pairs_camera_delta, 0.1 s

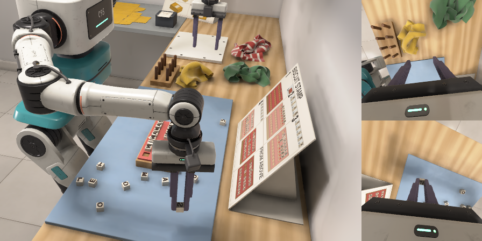R -1 193 763, -5 84 54, -100 -3 -3, 17. L 99 -301 1310, -5 83 55, 98 16 -15, 77. Base. Camera 664, 5 -84 -55

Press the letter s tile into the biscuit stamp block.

R: position x=-7 y=-29 z=+31 rotation rx=+0.3 ry=+1.5 rz=+1.4 grip=-17 | L: position x=+0 y=-1 z=+0 rotation rx=+0.0 ry=+0.1 rz=+0.0 | base forward=+0 left=+0 turn_left=+0.0
